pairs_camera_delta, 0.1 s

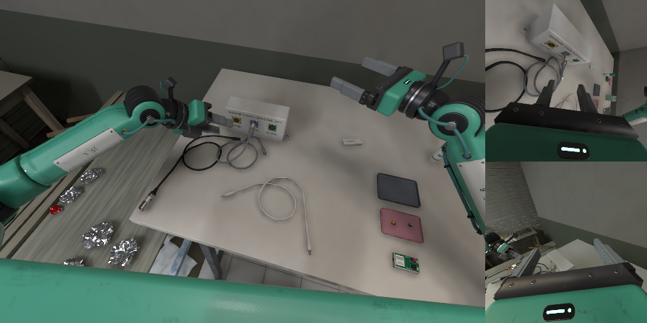R 244 -196 519, -65 -57 51, 76 -52 39, 110. L -57 -95 644, 72 10 69, 69 -23 -68, 46. Camera 603, 0 -59 -80

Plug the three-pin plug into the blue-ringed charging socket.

R: position x=+0 y=+0 z=+0 | L: position x=-1 y=+1 z=-1 rotation rx=-0.1 ry=+0.1 rz=+0.1
